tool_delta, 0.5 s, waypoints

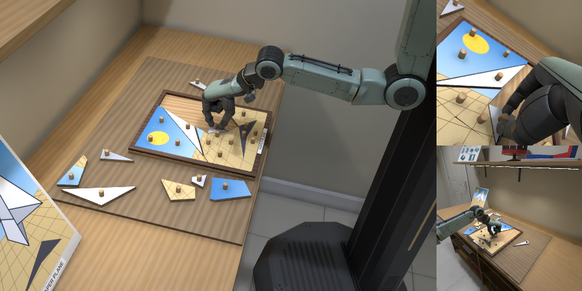R 65 845 1111, 0 100 0, -91 0 41, 3, tips 19 40 149, 22 70 151, 8 53 80, -13 50 72. Base. Camera 895, 5 64 77, 100 -8 0

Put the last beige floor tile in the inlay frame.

R506500479500500501514t500493500i499511499m500501505r500499507 B500500500
